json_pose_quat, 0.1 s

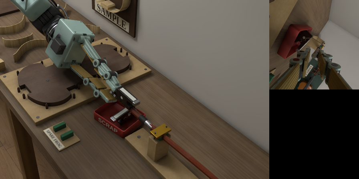R 955 -168 76, 0 -98 -17, 43 -16 89, 24. Camera 548 -731 657, 51 58 -64, 78 -62 5
{"arm": {"position": [0.955, -0.168, 0.076], "rotation": [0.628, 0.747, 0.167, -0.141], "gripper": 0.024}}

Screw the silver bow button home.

{"arm": {"rotation": [0.638, 0.757, 0.109, -0.092], "gripper": 0.012}}
